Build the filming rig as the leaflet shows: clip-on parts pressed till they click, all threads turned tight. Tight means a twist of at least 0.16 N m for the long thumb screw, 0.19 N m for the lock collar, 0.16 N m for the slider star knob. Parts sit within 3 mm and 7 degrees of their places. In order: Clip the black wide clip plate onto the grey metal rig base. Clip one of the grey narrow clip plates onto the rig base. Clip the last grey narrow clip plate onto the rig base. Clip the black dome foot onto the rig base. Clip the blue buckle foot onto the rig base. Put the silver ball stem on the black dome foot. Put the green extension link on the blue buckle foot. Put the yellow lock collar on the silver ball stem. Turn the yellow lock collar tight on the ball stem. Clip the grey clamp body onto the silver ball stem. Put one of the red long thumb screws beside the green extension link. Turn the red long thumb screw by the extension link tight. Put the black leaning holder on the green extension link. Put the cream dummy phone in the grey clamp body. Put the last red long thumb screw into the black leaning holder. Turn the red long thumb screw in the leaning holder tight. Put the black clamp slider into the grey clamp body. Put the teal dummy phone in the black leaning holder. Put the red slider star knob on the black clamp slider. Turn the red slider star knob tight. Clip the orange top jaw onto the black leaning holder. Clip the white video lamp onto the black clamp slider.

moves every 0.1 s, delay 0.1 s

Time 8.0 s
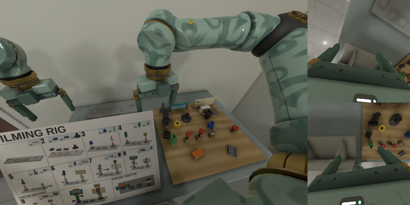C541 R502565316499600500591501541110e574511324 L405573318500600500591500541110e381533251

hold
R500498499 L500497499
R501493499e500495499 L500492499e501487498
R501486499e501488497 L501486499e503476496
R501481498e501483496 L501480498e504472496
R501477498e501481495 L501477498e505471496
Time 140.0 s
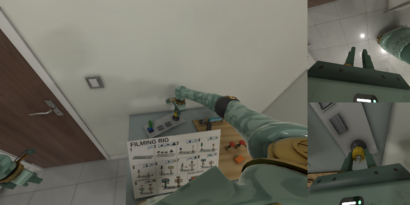C541 R545651387499600500484500599035e574572325 L353659283500600501596500472022e378583219

R500502501500557500500
R500502501501558500500
R500502501501558500500
R500502502500557500500
R500502502500558500500e498497501
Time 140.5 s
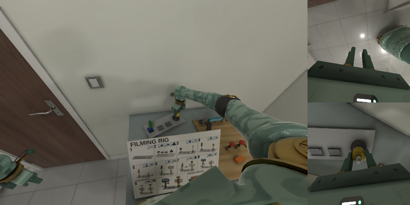C541 R545652387499600500580500560035e575571325 L353659284500600501596500472022e378583219

R501502502501558500500
R501502502501557500500
R501502502501557500500
R501502502501558500500
R501502502500558500500
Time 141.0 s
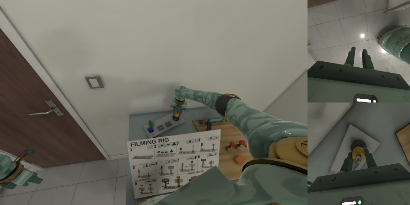C541 R545652387499600500591501458035e575570326 L353659284500600501596500472022e378583219

R502502502500557500500e499496502
R502502502501557500500
R502502502500558499500
R502502501500558500500
R502502501501554500500
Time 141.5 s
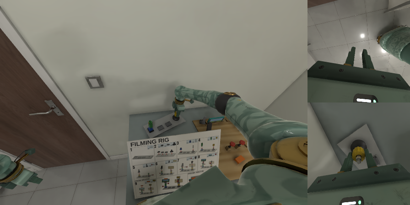C541 R545651387499600500504500400035e574569327 L353659284500600501596500472022e378582219

R502502501500534499500
R502502501500512500510
R502502501500502500508
hold
hold
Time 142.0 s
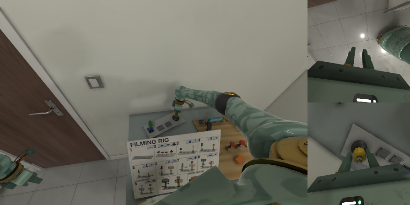C541 R545652387499600500464500407043e574569326 L353659283500600501596500472022e378582218

R500499499500496500500
R500499499500475500500
R501499500501453500500
R500500500501444500500e501499500
R501500499500442500500
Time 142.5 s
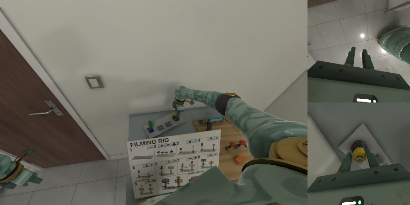C541 R545652387499600501512501401043e574569326 L353659283500600501596500472022e378582218

R500499499500442500500
R500500500500442500500
R501500500500441499500
R500500500500442500500
R500499500500442500500
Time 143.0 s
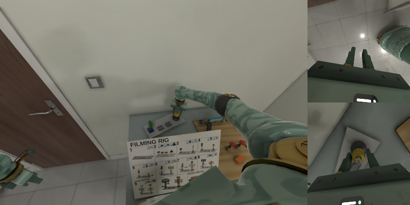C541 R545652387499600500594501467043e574570326 L353659283500600501596500472022e378582218

R500500499500442500500
R500500499500442500500e500499500
R500500500500442500500
R500499500500442500500
R500500499500442500500
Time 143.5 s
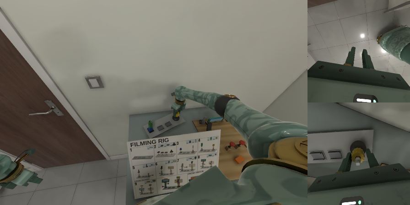C541 R545652387499600500571501570043e574571325 L353659283500600501596500472022e378582218

R500499500500442500500
R500499500500441500500
R500500499501441500500
R500500499501442500500e503499500
R500499500500443500500
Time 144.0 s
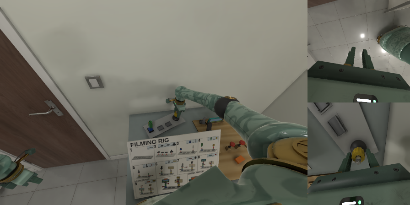C541 R545652387499600500468499595043e574573324 L353659283500600501596500472022e378582218

R500499500500442500500
R500500500500442500500
R501500500500442500500
R500500500500442500500
R500500500500441500500
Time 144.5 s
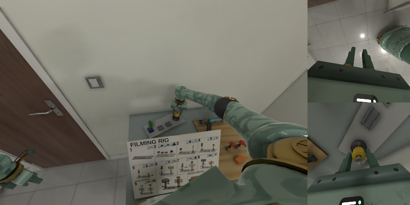C541 R545652387499600500401499514043e574573324 L353659283500600501596500472022e378582218

R500499499500441500500e502498500
R500499499500446500500
R501500500500467500500
hold
hold
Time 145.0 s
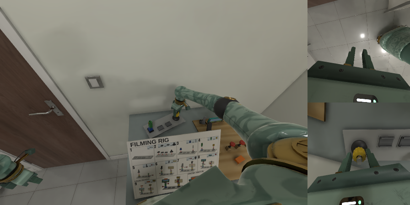C541 R545652387500600500425500434043e574573324 L353659283500600501596500472022e378582218

hold
R500499499500500500487
hold
hold
R501500501500500500495
R501500501500513500500
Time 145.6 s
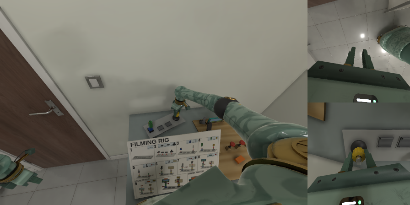C541 R545652387499600500425500434033e574573324 L353659283500600501596500472022e378582218

R501500501501537500500
R501500501501554500500
R501500501500559500500
R501500501500559500500
R501500501501559500500e501496501
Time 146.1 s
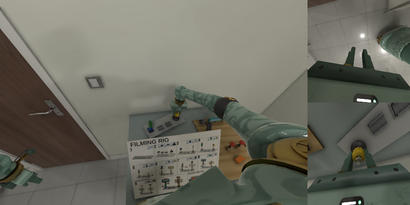C541 R545652387499600500400499509033e574574324 L353659283500600501596500472022e378582218

R501500501501559500500
R501500501500559500500
R501500501500559500500
R501500501500559500500
R501500501500559500500
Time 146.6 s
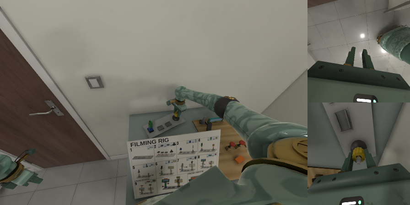C541 R545652387499600500464500593033e574573325 L353659284500600501596500472022e378583219

R501500501500559499500e500495502
R501500501500559500500
R501500501500559500500
R501500501500560500500
R501500501500560500500
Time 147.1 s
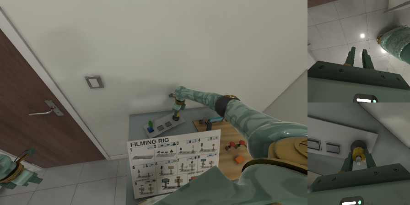C541 R545652387499600500568500574033e574571325 L353659283500600501596500472022e378583219

R501500501500559500500
R501500501500559500500
R501500501500559500500e499496502
R501500501500559500500
R501500501500560500500
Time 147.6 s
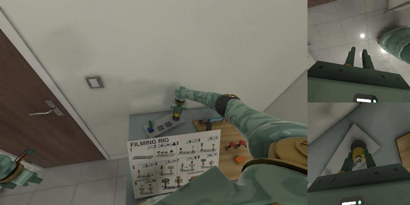C541 R545652387499600500596501472033e574571326 L353659283500600501596500472022e378583219

R501500501500560500500
R501500501500559500500
R502500501500559500500
R502500501500559500500e500495502
R502500501500559500500
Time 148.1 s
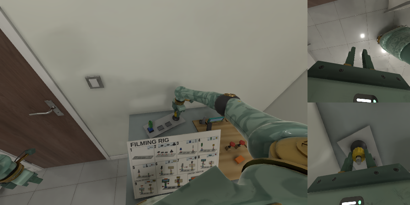C541 R545652387499600500516500401033e574570326 L353659283500600501596500472022e378583219

R502500501500546500500
R502500501500522500500
R502500501500506500510
hold
hold
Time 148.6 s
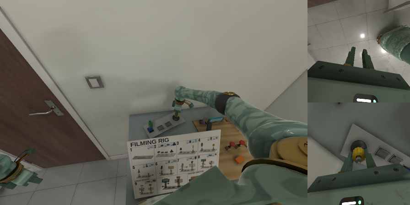C541 R545652387499600500464500407043e574569327 L353659283500600501596500472022e378582218

hold
R499499499500487500500
R499499499500463500500
R500499500500447500500
R501500500500443500500
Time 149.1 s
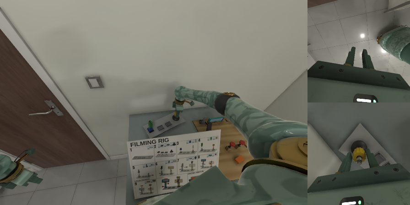C541 R545652387499600500500500400043e574569326 L353659283500600501596500472022e378582218

R500500499500442500500
R500500499500442500500e501500500
R500499500500442501500
R500499500500442501500
R501500500500442500500
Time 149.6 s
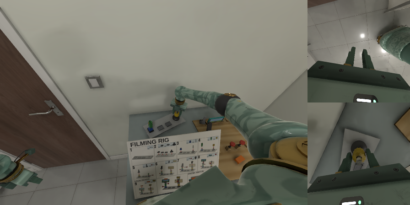C541 R545652387499600500590501456043e574570326 L353659283500600501596500472022e378582218

R501500500500442500500
R500500499500442500500
R500500499500442500500e500499500
R500499500501442500500
R500499500501442500500
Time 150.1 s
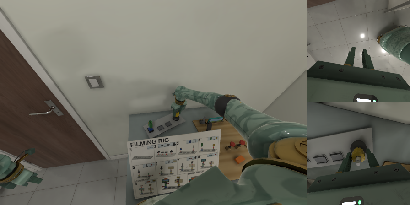C541 R545652387499600500579501561043e574571325 L353659283500600501596500472022e378582218

R500500499500441499500
R500500500500441499500
R500499500500442500500
R500500500500442500500
R501500500500442500500e500499500
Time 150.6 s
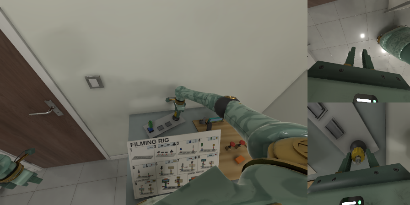C541 R545652387499600500480499598043e574572325 L353659283500600501596500472022e378582218

R500500500500442500500
R500499500500442500500
R500500499500442500500
R500499499500442500500
R500499500500442500500
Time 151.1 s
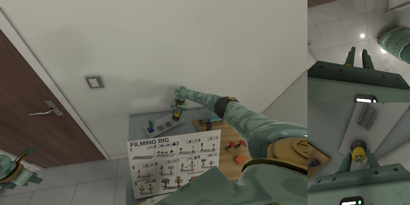C541 R545652387499600500403499525043e574573324 L353659283500600501596500472022e378582218

R500500500500442500500
R500500499500442500500e501499500
R500500499500455500500
R501499500500479500500
R500499500500495501500
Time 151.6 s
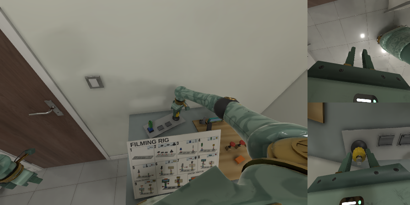C541 R545652387500600500424500435043e574573324 L353659283500600501596500472022e378582218

hold
R500500500500500500500
hold
hold
R501499499500500500487
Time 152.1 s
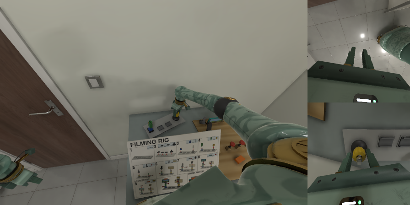C541 R545652387499600500425500434043e574573324 L353659283500600501596500472022e378582218

hold
R502500500
R501500500500501500492
R501500500500514500491
R501500500500537500500
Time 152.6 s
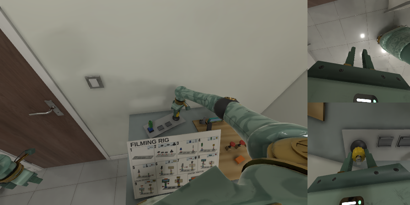C541 R545652387499600500423499437035e574574324 L353659283500600501596500472022e378582218

R501500500500553500500
R501500500500558500500
R501500500500558500500e500496501
R501500500500558500500
R501500500500558500500
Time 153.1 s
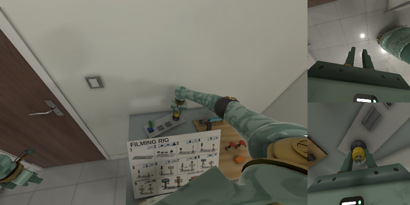C541 R545652387499600500405499532035e574573325 L353659283500600501596500472022e378583218

R501500500500558500500
R500500500500559500500
R500500500500558500500
R500500501500558500500
R500500501500559500500e499496502
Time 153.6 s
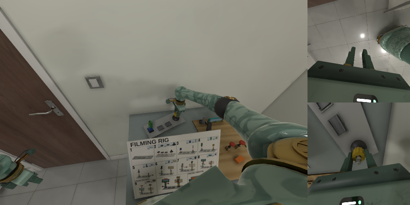C541 R545653387499600500486499599035e574573325 L353659283500600501596500472022e378583219

R500500501500558500500
R500500501500558500500
R500500501500559500500
R500500502500559500500
R501500502500558500500
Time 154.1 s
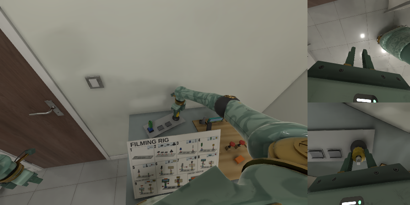C541 R545653387499600500583500556035e574572325 L353659284500600501596500472022e378583219

R501500502500558500500e500496502
R501500502500558500500
R501500502500559500500
R501500502501559500500
R501500502501558500500
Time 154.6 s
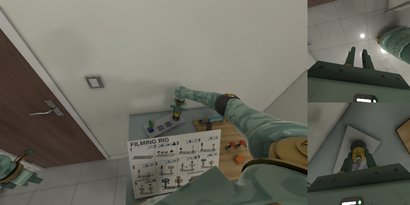C541 R545652387499600500587500450035e574571326 L353659283500600501596500472022e378582219

R502500502500558500500
R502500502501559500500e499495502
R502500502501559500500
R502500501500558500500
R502500501501545500500
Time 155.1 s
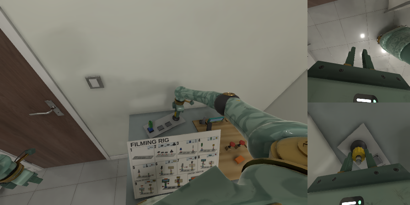C541 R545653387499600500493500400035e574570326 L353659283500600501596500472022e378583219

R502500501501521500500
R502500501500505500510
R502500501500501500508
hold
hold
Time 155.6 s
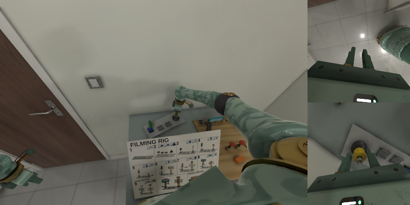C541 R545653387499600500463499407043e573569326 L353659283500600501596500472022e378583218

R500499499501486500500
R500499499501464500500
R500500500500449500500
R501500500500444500500
R500500499500443500500e500500500
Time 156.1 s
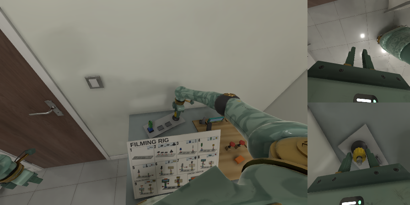C541 R545653387499600500520501402043e574570326 L353659283500600501596500472022e378583218

R500499499500443500500
R500499500500444500500
R500500500500444500500
R500500500500443500500
R500500500500443500500
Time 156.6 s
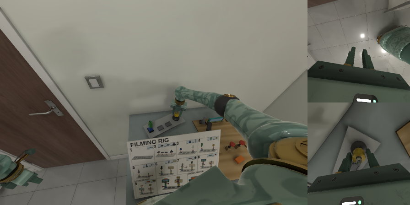C541 R545653387499600500596501472043e574571325 L353659283500600501596500472022e378583218

R500500499500443500500
R500499499500444500500e501498501
R500499500501444500500
R500499500501444500500
R501500499500443500500
